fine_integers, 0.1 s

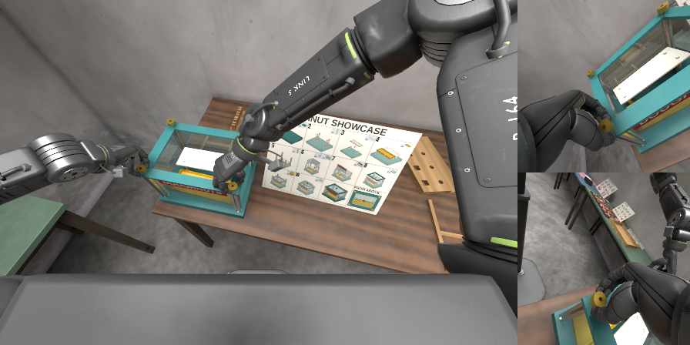R 361 73 210, 0 0 -100, -40 91 0, 21, tips 12 21 105, 20 53 106, 5 56 105, -8 34 56, -18 33 50. L 415 331 208, -2 1 -100, -99 10 3, 18, tips 14 -24 104, 20 -53 105, 5 -56 105, -8 -34 54, -18 -33 49. Base. Head 0 58. Camera 122 2 668, 52 0 -85, 0 -100 0
36056,7250,21001,6481,-30705,31,2141,1157,2057,10484,2011,5317,10613,502,5600,10539,-799,3416,5563,-1826,3322,4988,41524,33136,20799,20971,-23205,-342,1789,1364,-2404,10402,1952,-5319,10530,541,-5587,10496,-831,-3400,5446,-1794,-3303,4914,0,0,0,2,10183

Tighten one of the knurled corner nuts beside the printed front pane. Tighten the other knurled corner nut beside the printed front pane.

36138,7147,21052,-3461,-31197,-105,290,1457,4057,9884,1911,4717,10313,502,4700,10239,-799,3416,5363,-1726,3322,4788,41623,33323,20930,13911,-28082,-191,219,1409,-3645,10063,1852,-4519,10230,541,-4787,10196,-832,-3399,5247,-1694,-3303,4714,4,-13,-1,-3,10179
